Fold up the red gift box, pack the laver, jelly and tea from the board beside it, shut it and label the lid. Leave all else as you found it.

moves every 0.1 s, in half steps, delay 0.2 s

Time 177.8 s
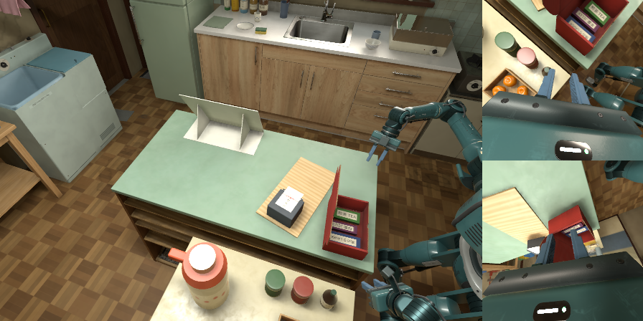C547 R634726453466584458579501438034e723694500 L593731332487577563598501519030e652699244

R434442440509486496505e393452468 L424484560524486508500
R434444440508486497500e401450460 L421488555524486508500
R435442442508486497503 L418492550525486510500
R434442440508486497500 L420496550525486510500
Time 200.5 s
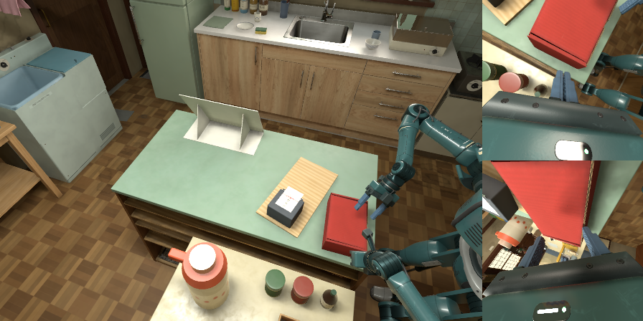C547 R613743403445576464584551481074e680690487 L598742356501585552600501496007e630702261

R411472573519478518500 L508472404504484499500
R413472572519478518496e495492496 L509476412504486499506
R413472572519476518500e491494494 L506482436503490498500
R413472572520476520495 L504490462502494499500
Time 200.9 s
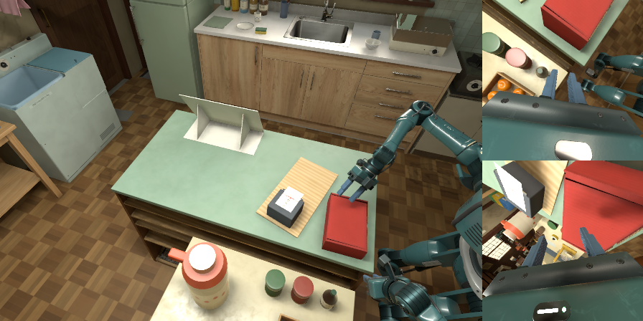C547 R595736418442574465578562502065e682688489 L599736335494583556600501509022e649699246

R416474570519478518500 L501496483
R423476565518480517494
R441480549514484514500
R463490531508490509500 L500500500500500500503
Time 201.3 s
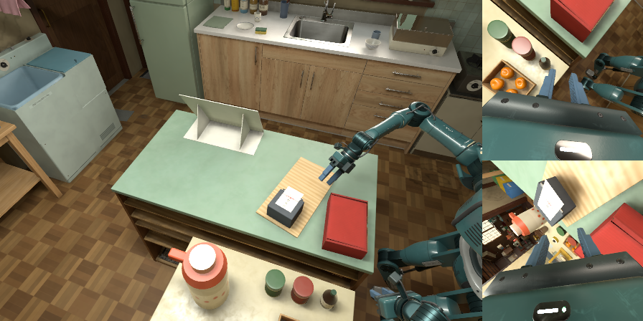C547 R577730433439571465568569524056e678688486 L600733325492582557599500514028e658698241

R482494517
hold
R500500500501500502500
hold
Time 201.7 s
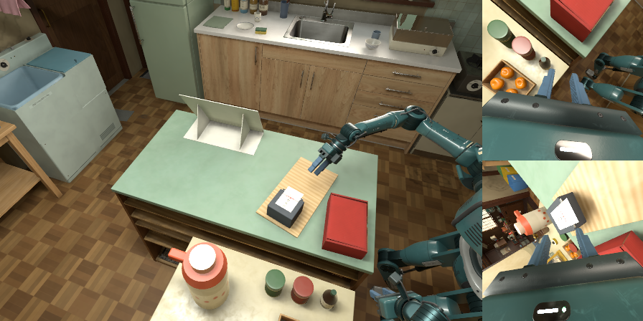C547 R569728441438570464561572534050e674691484 L600733325492582557599500514031e658698241

R500500500
hold
hold
R496508498499500503500
R492516496498500504500
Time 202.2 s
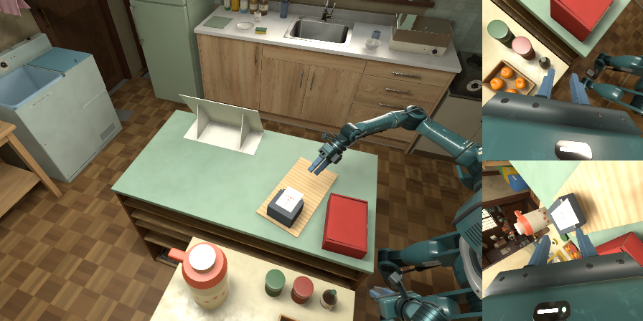C547 R568728441437569464560572534050e675691484 L600733325492582557599500514031e658698241

R486530493496502508500
R480542492495502511503
R478552488493502512500
R476550489493502514500
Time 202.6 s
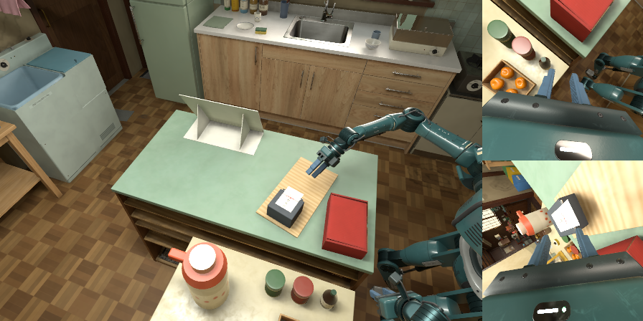C547 R566732440434566463558575532050e674693484 L600733325492582557599500514031e658698241

R476550489493502514500
R476548489492500513500
R475542488495500511500
R475532488497502507503
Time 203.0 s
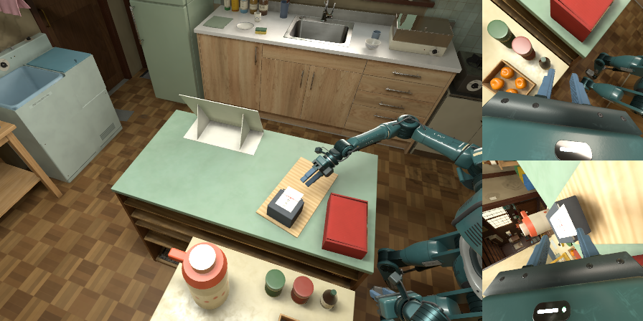C547 R561743438428557461550582527053e672701483 L600733325492582557599500514031e658698241

R477520487
R478516488
R478514488
R479514490
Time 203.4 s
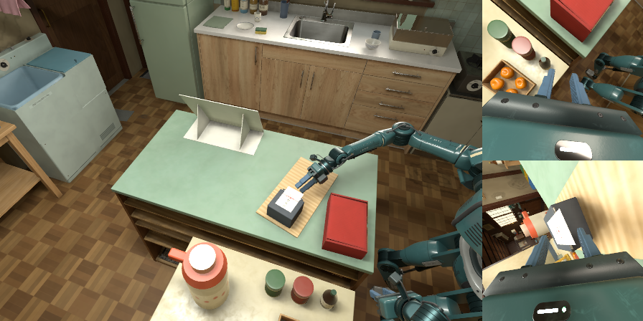C547 R556749435426553460547585525056e669708479 L600733325492582557599500514031e658698241

R484508494
R492506496
R500500500
R508496504500500500482
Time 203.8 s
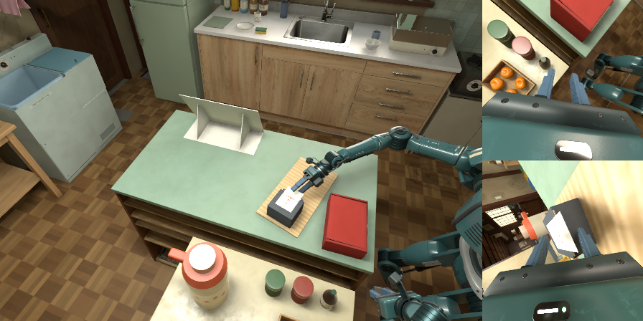C547 R552752433426553460547585525056e665711474 L600733325492582557599500514031e658698241

R512494507
R511494505
R505496504
hold
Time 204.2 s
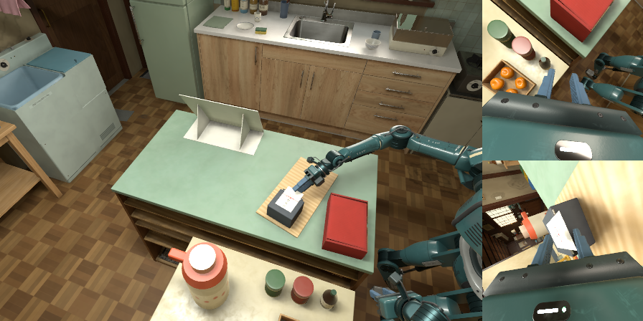C547 R553752434426553460547585525038e666710475 L600733325492582557599500514031e658698241

hold
R500500500500500500462
hold
hold
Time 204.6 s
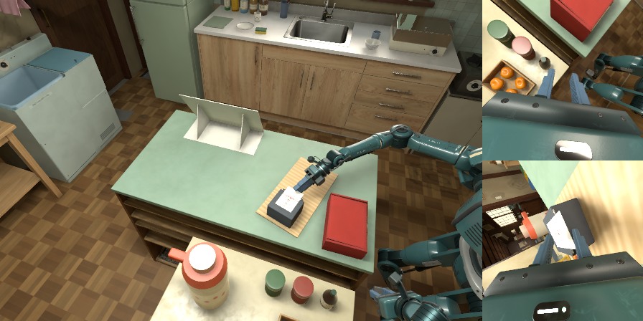C547 R554751434426553460547585525037e666710476 L600733325492582557599500514031e658698241

hold
hold
hold
hold
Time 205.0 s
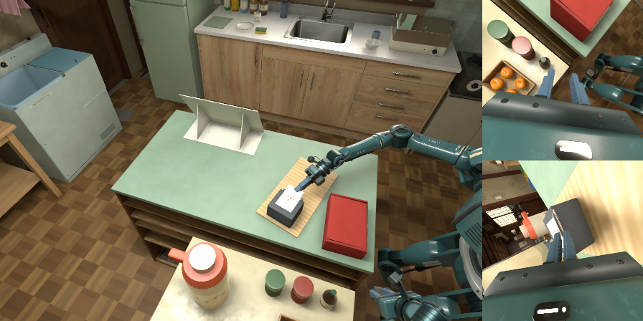C547 R554751434425553460547585525005e666710476 L600733325492582557599500514031e658698241

R501508502499500498500
hold
hold
R501504502e497488499
